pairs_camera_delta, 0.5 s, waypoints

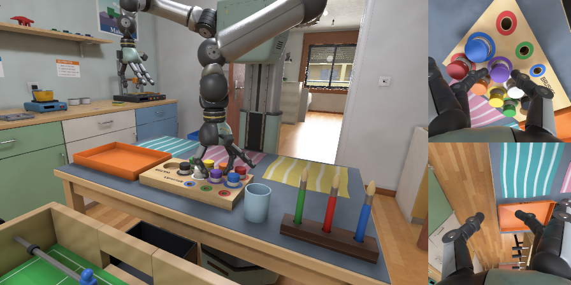R -356 -250 970, -2 96 28, 88 15 -44, 56, tips 0 -38 145, 23 99 132, 0 36 147, -23 99 132. L 5 83 640, 3 96 29, -95 12 -30, 41, tips 0 30 145, 23 -104 128, 0 -29 147, -23 -104 128. Base. Camera 318, 2 -96 -29

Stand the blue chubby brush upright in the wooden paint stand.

R: position x=+0 y=+0 z=+0 grip=+1 thumb thumb_x=+0 thumb_y=-1 thumb_z=+0 index index_x=+0 index_y=+4 index_z=-4 middle middle_x=+0 middle_y=+0 middle_z=+0 ring ring_x=+0 ring_y=+4 ring_z=-4 | L: position x=+8 y=-49 z=-17 grip=+3 thumb thumb_x=+0 thumb_y=+2 thumb_z=+0 index index_x=+0 index_y=+1 index_z=+1 middle middle_x=+0 middle_y=-2 middle_z=+0 ring ring_x=+0 ring_y=+0 ring_z=+0 | base forward=+0 left=+0 turn_left=+0.0
